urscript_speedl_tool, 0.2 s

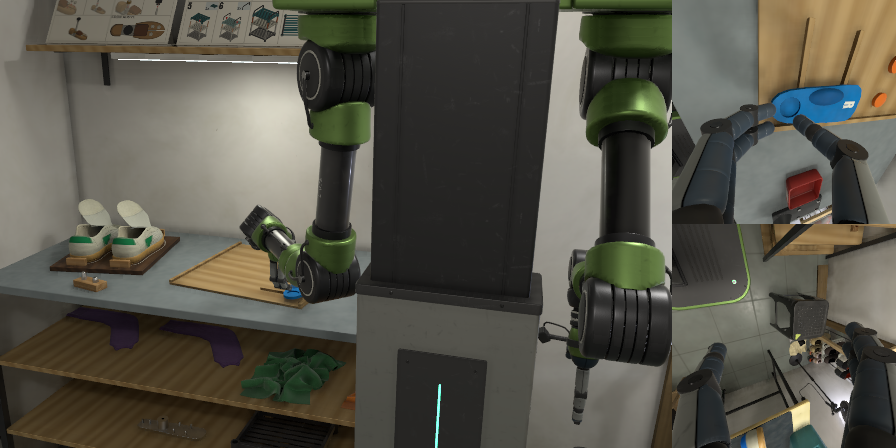R 461 637 1076, 10 93 36, 26 -37 89, 126, tips 0 -75 146, 12 74 147, -12 74 147. L -122 631 1573, 12 95 29, 37 -31 87, 19, tips 0 19 146, 12 -17 147, -12 -17 146. Base. Camera 1498, 0 29 96, 100 -1 0

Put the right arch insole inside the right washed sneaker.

speedl(in_tool([0.000, 0.000, 0.000, 0.00, 0.00, 0.00]), a=5) # right
rq_move(0) # right
set_thumb([0.000, 0.000, 0.000]) # right
set_index([0.000, 0.000, 0.000]) # right
set_middle([0.000, 0.000, 0.000]) # right
speedl(in_tool([-0.008, -0.019, 0.076, 0.00, -0.02, 0.04]), a=5) # left
rq_move(217) # left
set_thumb([0.000, 0.000, 0.000]) # left
set_index([0.000, 0.000, 0.000]) # left
set_middle([0.000, 0.000, 0.000]) # left
set_base([0.000, 0.000, 0.00])
